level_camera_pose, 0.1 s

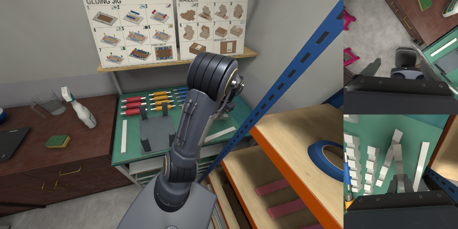R 275 515 448, 0 100 0, 54 0 -84, 16. L -490 247 56, 0 100 0, 53 0 85, 110. Base. Head -58 49. Camera 639, 0 75 66, 100 0 0
R569629362500600500554500416016 L378562264500600500553500585110 B500500500 E500500

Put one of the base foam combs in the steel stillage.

R559626362500600500568500427014 E501499
